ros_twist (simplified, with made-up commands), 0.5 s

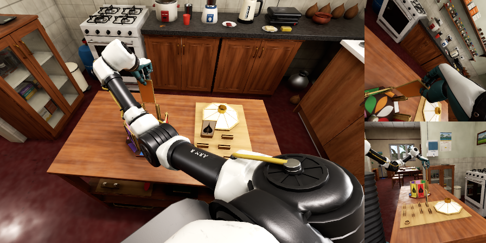R 642 -257 1102, -6 -21 -98, 79 -61 8, 0, tips 15 38 124, 24 53 125, 6 52 125, -10 42 56, -22 42 51. Base. Head -35 50. Camera 57 -47 1542, 52 -37 -77, -58 -82 0

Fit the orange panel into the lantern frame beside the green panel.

twist: {linear: {x: 0.000, y: 0.002, z: -0.013}, angular: {x: -0.04, y: 0.01, z: 0.09}}
gripper: {position: 0.000}
thumb: {thumb_x: 0.000, thumb_y: 0.000, thumb_z: 0.000}
index: {index_x: 0.000, index_y: 0.000, index_z: 0.000}
middle: {middle_x: 0.000, middle_y: 0.000, middle_z: 0.000}
ring: {ring_x: 0.000, ring_y: 0.000, ring_z: 0.000}
little: {little_x: 0.000, little_y: 0.000, little_z: 0.000}
cmd_vel: {linear: {x: 0.000, y: 0.000}, angular: {z: 0.000}}
head: {pan: 0.00, tilt: 0.00}
